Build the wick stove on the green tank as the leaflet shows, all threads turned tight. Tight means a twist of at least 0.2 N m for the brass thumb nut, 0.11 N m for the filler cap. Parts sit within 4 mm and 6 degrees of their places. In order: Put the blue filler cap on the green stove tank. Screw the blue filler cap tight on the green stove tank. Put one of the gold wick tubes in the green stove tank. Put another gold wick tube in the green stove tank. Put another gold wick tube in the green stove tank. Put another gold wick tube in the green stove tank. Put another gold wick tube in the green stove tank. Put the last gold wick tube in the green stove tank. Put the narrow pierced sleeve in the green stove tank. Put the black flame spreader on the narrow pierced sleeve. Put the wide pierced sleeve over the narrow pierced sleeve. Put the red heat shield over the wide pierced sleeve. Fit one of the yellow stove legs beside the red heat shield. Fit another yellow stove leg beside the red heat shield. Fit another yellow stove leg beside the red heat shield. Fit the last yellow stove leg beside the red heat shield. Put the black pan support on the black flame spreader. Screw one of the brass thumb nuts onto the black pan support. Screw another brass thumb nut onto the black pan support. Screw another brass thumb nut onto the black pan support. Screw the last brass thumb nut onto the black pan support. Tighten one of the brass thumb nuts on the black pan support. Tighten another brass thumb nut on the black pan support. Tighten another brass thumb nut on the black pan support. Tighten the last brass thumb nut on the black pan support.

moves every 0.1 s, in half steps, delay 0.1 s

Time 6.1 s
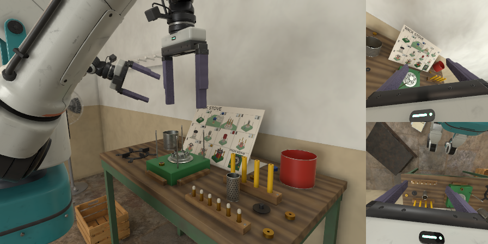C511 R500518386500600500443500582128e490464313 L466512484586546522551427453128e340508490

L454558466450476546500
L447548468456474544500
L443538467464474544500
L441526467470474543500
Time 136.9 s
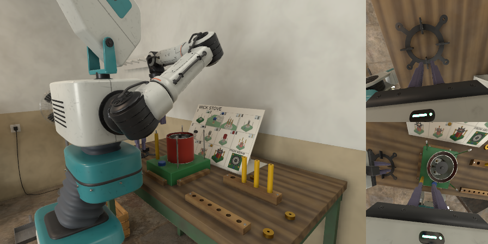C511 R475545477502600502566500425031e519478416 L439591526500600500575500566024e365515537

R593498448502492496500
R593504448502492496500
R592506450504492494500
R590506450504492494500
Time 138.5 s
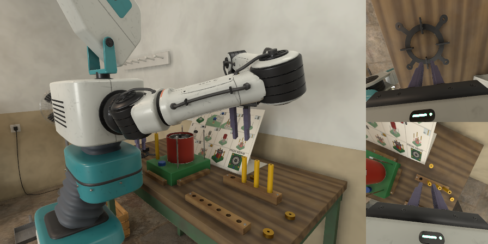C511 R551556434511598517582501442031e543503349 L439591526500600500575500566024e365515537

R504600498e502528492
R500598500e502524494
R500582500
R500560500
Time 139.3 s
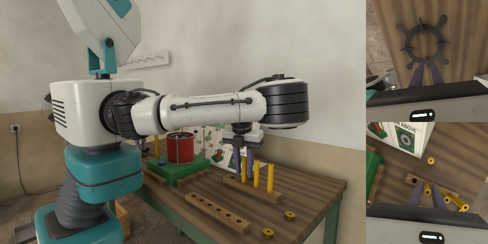C511 R553587433512598517582500442031e544514347 L439591526500600500575500566024e365515537

R500498500
hold
hold
R500498500
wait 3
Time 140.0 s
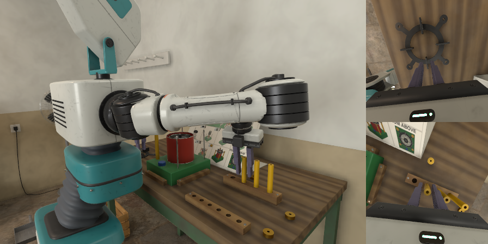C511 R553587433512598517582500442031e544513347 L439591526500600500575500566024e365515537

R500500500500500500469
hold
hold
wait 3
R500490500
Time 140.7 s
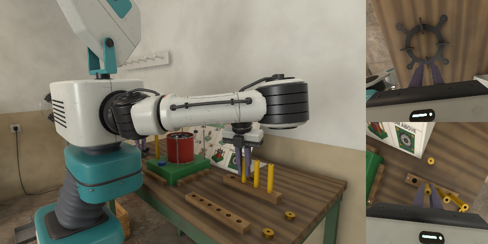C511 R553587433512598517582500442016e544513347 L439591526500600500575500566024e365515537

R500470500
R500444500
R500420500
R500406500
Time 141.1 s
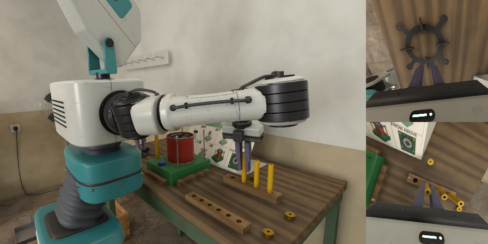C511 R553580433512598517582500442016e544512346 L439591526500600500575500566024e365515537

R500400502e496462506
R494400508e497460516
R485402519e499458528
R472414535e500454542
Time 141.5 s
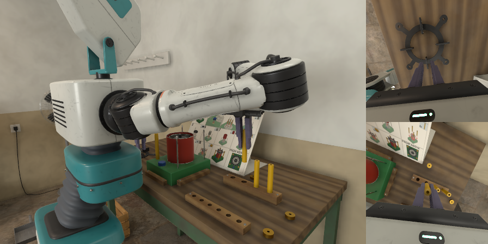C511 R552559434512598517582500442016e543504348 L439591526500600500575500566024e365515537

R460430552
R449450566
R443466573
R438478577
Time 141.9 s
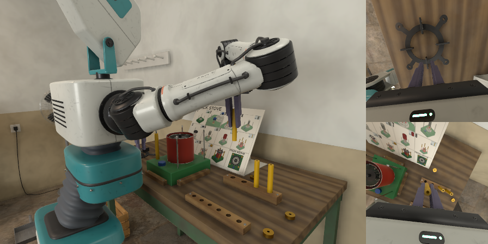C511 R544543444512598517582500442016e543494360 L439591526500600500575500566024e365515537

R436484579
R438486581e482470583
R438488579e476470583
R438486579e470474583
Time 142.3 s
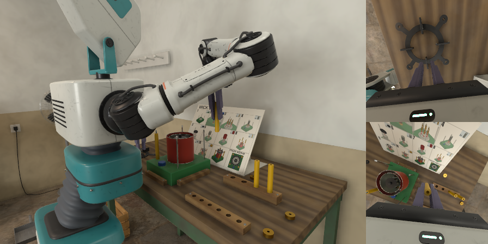C511 R531539462512598516582500442016e541487380 L439591526500600500575500566024e365515537

R438486579
R438486579
R436486579
R436486579
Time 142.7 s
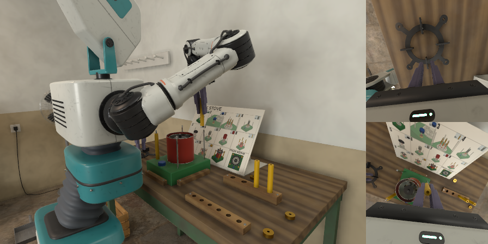C511 R517536480512598516582500442016e533483399 L439591526500600500575500566024e365515537

R438486579
R440486577
R443486573
R453494558
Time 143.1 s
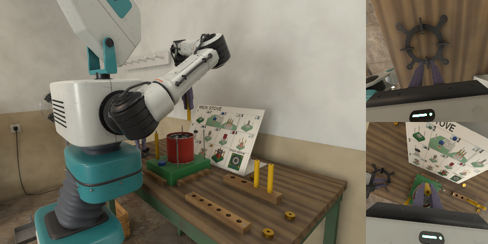C511 R503533497512598516582500442016e521481417 L439591526500600500575500566024e365515537

R472510537
R491516518
hold
R500502500
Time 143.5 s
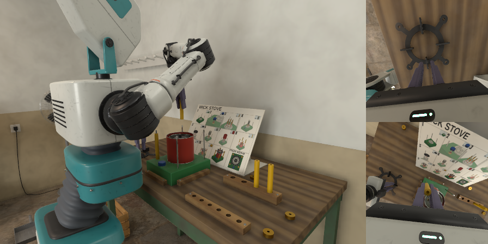C511 R497534506512598517582500442016e513482425 L439591526500600500575500566024e365515537

hold
hold
hold
R500510498
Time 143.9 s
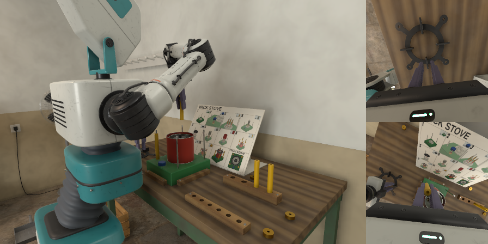C511 R496534506512598517582500442016e513482425 L439591526500600500575500566024e365515537

R500522498
R500528498
R500530500
R500526500
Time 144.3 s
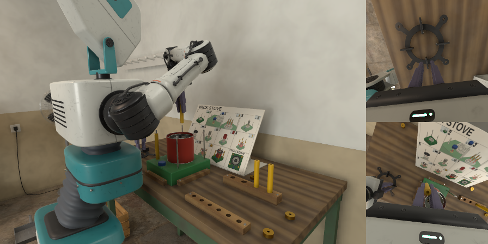C511 R496539506512598517582500442016e514484425 L439591526500600500575500566024e365515537

R500522500
R500518500
R500516500
R500510500
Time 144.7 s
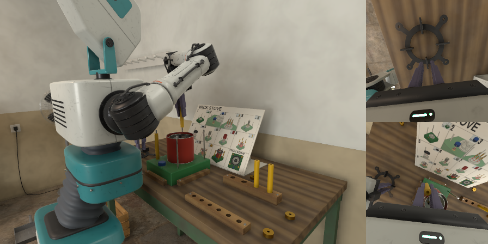C511 R496544506512598517582500442016e516486425 L439591526500600500575500566024e365515537

hold
hold
hold
R500520500
R500544500
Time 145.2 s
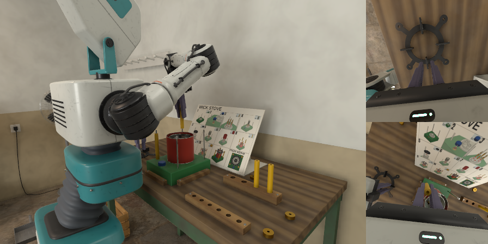C511 R496545506512598517582500442016e516486425 L439591526500600500575500566024e365515537

R500564500
R500574500
R500580500
R500580500
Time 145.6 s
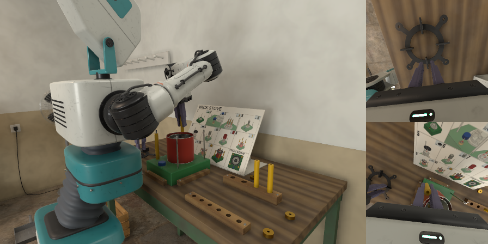C511 R497558506512598517582500442016e519492426 L439591526500600500575500566024e365515537

R500568500
R500550500
R500532500
R500518500
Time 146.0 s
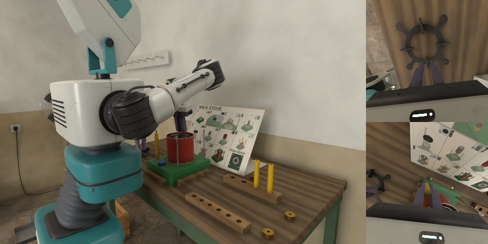C511 R497572506512598517582500442016e521498427 L439591526500600500575500566024e365515537

hold
R500502500
hold
hold
R500504500500500500515
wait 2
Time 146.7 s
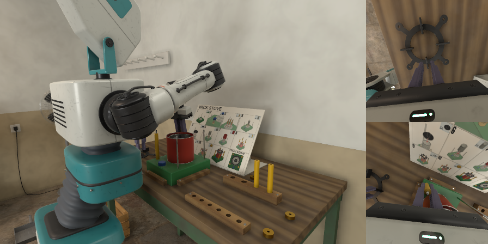C511 R497575506512598517582500442016e521499428 L439591526500600500575500566024e365515537

hold
hold
hold
R500486500
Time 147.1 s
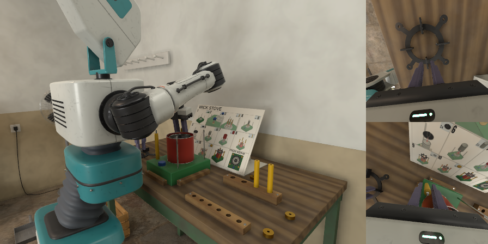C511 R497575506512598517582500442031e521499428 L439591526500600500575500566024e365515537

R500464500
R500438500e492464490
R500414500
R504400494
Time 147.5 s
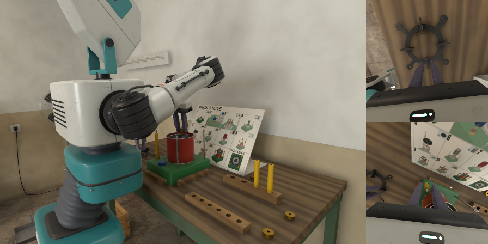C511 R497565506512598517582500442031e520495427 L439591526500600500575500566024e365515537

R513398483
R530412463498500502500
R549436440496500502500
R560462425494500504500
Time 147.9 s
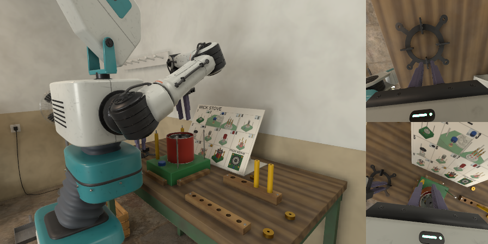C511 R501545500511598516582500442031e520486421 L439591526500600500575500566024e365515537

R566486417494500504500
R568500415494500504500
R568506413494500504500
R566508415494500504500
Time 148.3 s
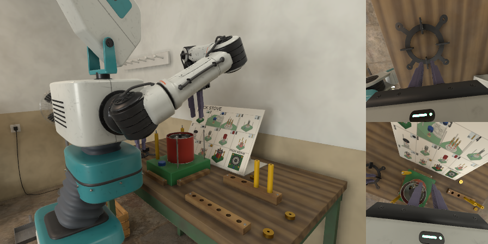C511 R515542482508599513582501442031e532485405 L439591526500600500575500566024e365515537

R566508415492500504500
R568508415492500504500
R568508415494500504500e524514419
R568508413494500504500
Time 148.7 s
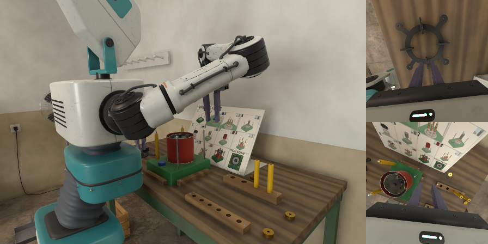C511 R530543463505599509582501443031e540489386 L439591526500600500575500566024e365515537

R568506415494500502500
R568506415494500502500
R568506415492500504500
R566514415492502504500
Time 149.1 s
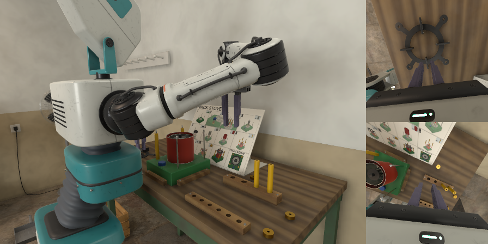C511 R545545443503600505582500443031e544493368 L439591526500600500575500566024e365515537

R564528419494502504500
R557550429496500502500
R545574446496500502500e498530454
R528592465
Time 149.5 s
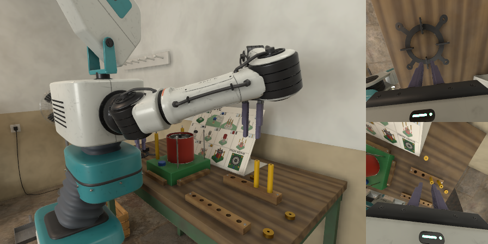C511 R558553426500600502582501442031e544501355 L439591526500600500575500566024e365515537

R513602485
R504604494
R502602498
R500586502
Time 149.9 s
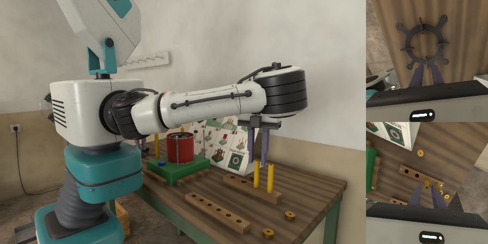C511 R561576423500600500582500442031e544508350 L439591526500600500575500566024e365515537

R500564500
R500536500
R500514500
hold
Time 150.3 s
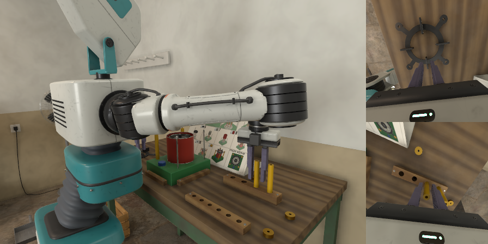C511 R561588423500600500582500442031e545513350 L439591526500600500575500566024e365515537

hold
R500500500500500500469
hold
hold
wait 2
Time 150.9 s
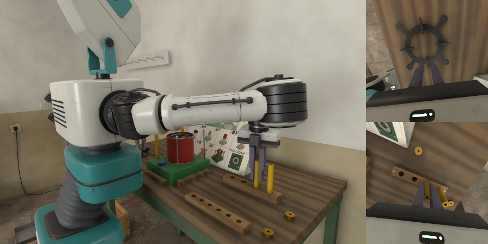C511 R561588423500600500581500442016e545514350 L439591526500600500575500566024e365515537

hold
R500496500
R500478500
R498454500
R494428504e496470500
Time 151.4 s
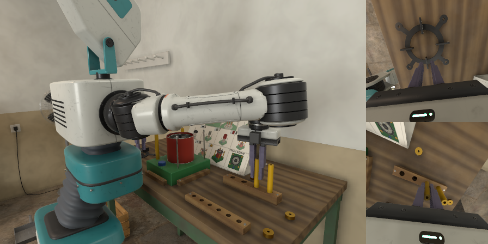C511 R561585423500600500582500442016e545513349 L439591526500600500575500566024e365515537

R484410507
R463410516
R441422525
R424438531
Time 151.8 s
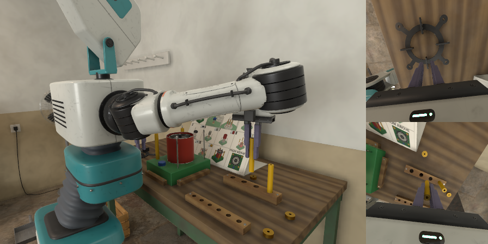C511 R555566426500600501581500442016e544506350 L439591526500600500575500566024e365515537

R414450536
R410454538
R410456538e496458548
R412456536
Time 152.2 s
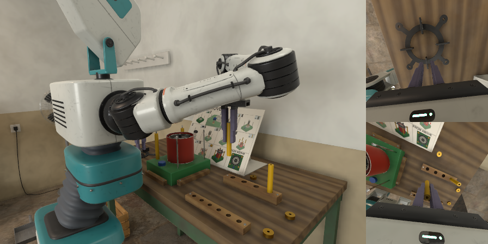C511 R536555434501600500582500442016e545500358 L439591526500600500575500566024e365515537

R412456536
R410454538
R410454538
R410456538
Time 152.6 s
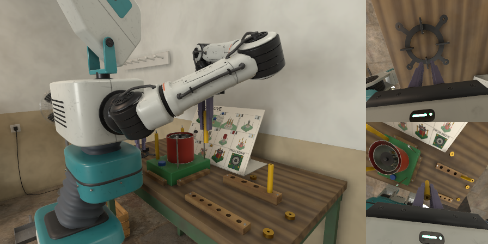C511 R516545442501600500582500442016e542490371 L439591526500600500575500566024e365515537

R412456536e467452563
R416456536e463452558
R422462532e463460554
R445484523
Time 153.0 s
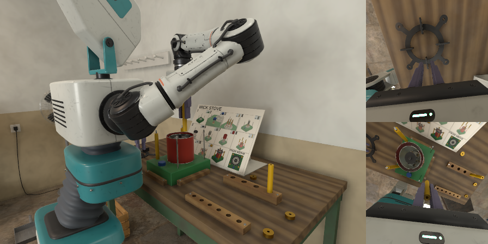C511 R498535450501600500581500442016e536480385 L439591526500600500575500566024e365515537

R469506513
R488508505
hold
hold
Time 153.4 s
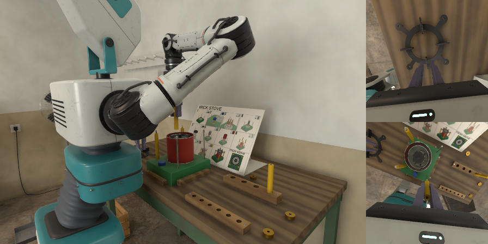C511 R491535453500600500581500442016e532477390 L439591526500600500575500566024e365515537

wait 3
R500502500
hold
hold
R502500500
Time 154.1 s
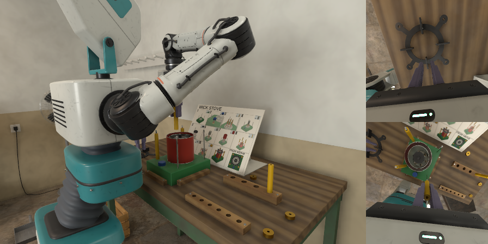C511 R491535453500600500582500442016e533477390 L439591526500600500575500566024e365515537

hold
R500502500
R500510500
R500522500
R500528500
R500528500
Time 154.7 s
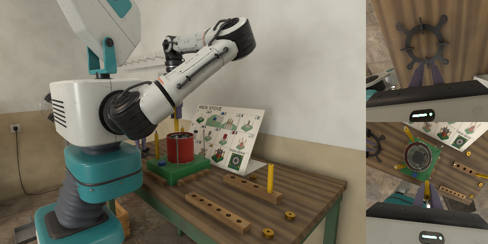C511 R492538453500600500581500442016e533478391 L439591526500600500575500566024e365515537

R500524500
R500522500
R500520498
R500516500
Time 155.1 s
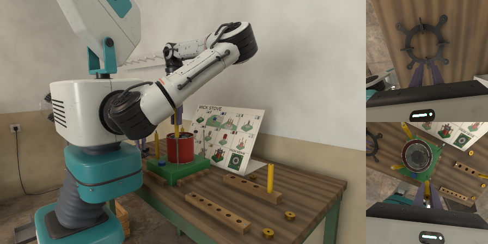C511 R492543453500600500582500442016e534480391 L439591526500600500575500566024e365515537

R500510500
hold
hold
hold
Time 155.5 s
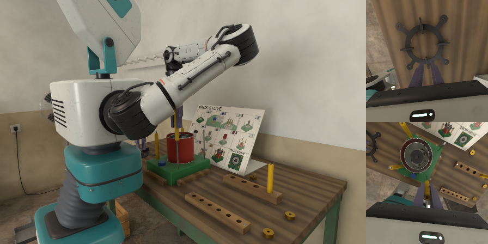C511 R492546453500600500581500442016e535481391 L439591526500600500575500566024e365515537

R500518500
R500542500
R500564500
R500576500
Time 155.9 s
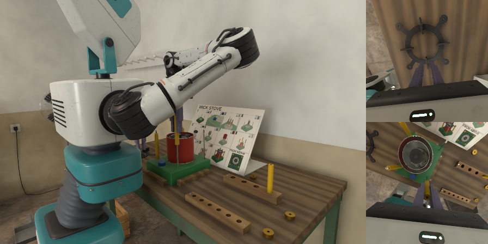C511 R492552453500600500582500442016e536483392 L439591526500600500575500566024e365515537

R500582500
R500580500e507528516
R500566500
R500550500
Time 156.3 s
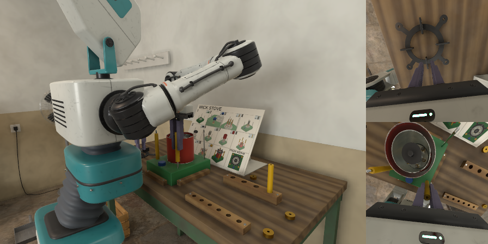C511 R492570453500600500582500442016e538489395 L439591526500600500575500566024e365515537

R500532500500500500500
R500516500
R500506500
hold
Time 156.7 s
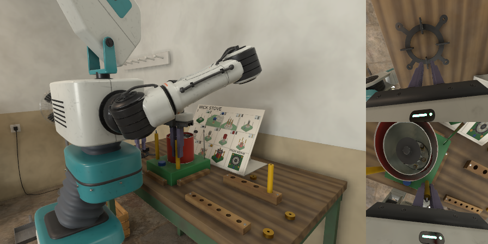C511 R491575453500600500582500442016e539493397 L439591526500600500575500566024e365515537

hold
R500504500500500500515
hold
hold
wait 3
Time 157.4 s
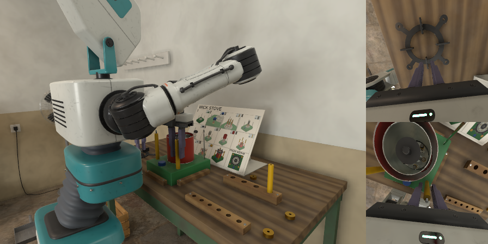C511 R491576453500600500582500442031e539493397 L439591526500600500575500566024e365515537

R500486500
R502466500
R502442500
R500420500
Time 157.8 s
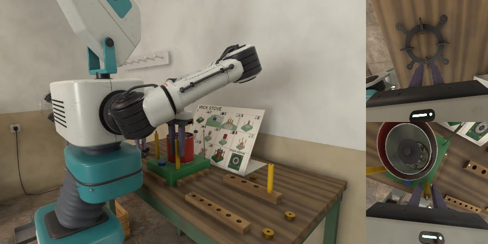C511 R492573453500600500582500442031e539491396 L439591526500600500575500566024e365515537

R506404498
R516400491
R535412482
R559432471
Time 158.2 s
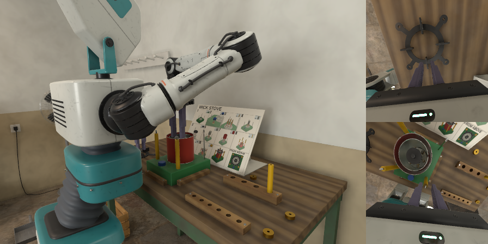C511 R493553452500600501582500442031e537484391 L439591526500600500575500566024e365515537

R580458462e515504429
R590482456e518516425
R594498452
R594506452
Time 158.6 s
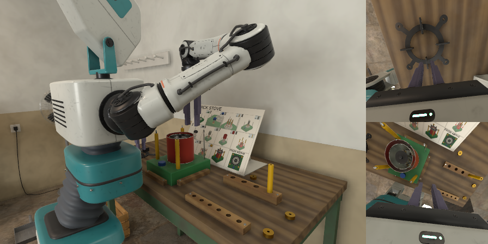C511 R509542444500600501582501442031e540485376 L439591526500600500575500566024e365515537

R594508454
R594508454
R594508454
R594508452
